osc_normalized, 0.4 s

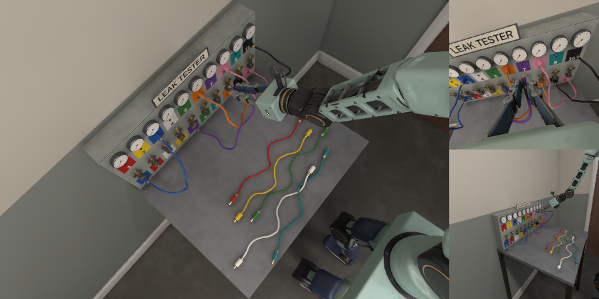R 634 -103 241, 85 3 -53, 4 -100 0, 13. Base. Camera 319 224 938, 30 -21 -93, -75 -65 -10

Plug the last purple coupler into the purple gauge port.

[0.340, 0.006, -0.170, -0.008, 0.022, 0.035, 1.00, 0.000, 0.000, 0.000]
